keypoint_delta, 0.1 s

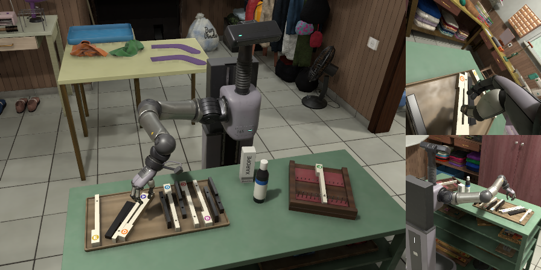R -183 839 875, 0 100 -1, -81 0 -58, 21, tips 13 23 105, 20 56 106, 6 56 105, -9 34 55. Base. Camera 945, 1 55 83, 100 -2 0

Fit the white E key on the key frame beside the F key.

R417513508498501492498500511t500500500i500500500m500500500r500500500
